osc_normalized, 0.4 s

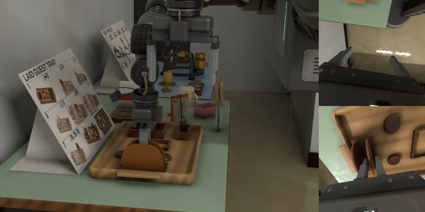R 467 45 68, 0 0 -100, -4 -100 0, 20. L 360 321 324, 0 0 -100, -99 15 0, 110. Base. Camera 306 1332 546, 9 -96 -27, -99 -10 2

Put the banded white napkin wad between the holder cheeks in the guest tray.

[0.009, -0.037, 0.216, 0.000, 0.000, 0.000, 0.13, 0.000, 0.000, 0.000, 0.000, 0.000, 0.000, -1.00, 0.000, 0.000, 0.000]
